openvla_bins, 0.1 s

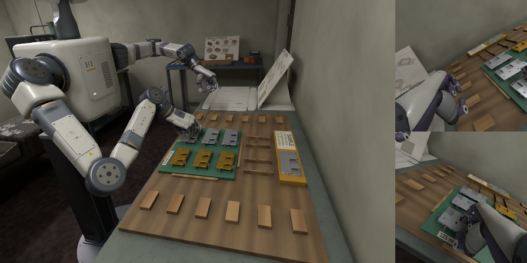R -34 12 913, 16 73 66, 98 -2 -21, 13, tips 17 28 106, 17 67 108, 6 44 63, -10 42 56, -22 42 51. L 49 -182 1048, 6 98 21, -94 -2 33, 4, tips 18 -34 107, 18 -61 108, 6 -44 74, -10 -40 66, -21 -39 59. Base. Camera 1296, -6 -89 -45

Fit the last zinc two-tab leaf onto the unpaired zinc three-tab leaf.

128 128 128 128 128 128 0 128 127 128 128 128 128 128 128 128 128 128 128 128 128 128 128 128 128 128 128 128 10 128 128 128 128 128 128 128 128 128 128 128 128 128 128 128 128 128 128
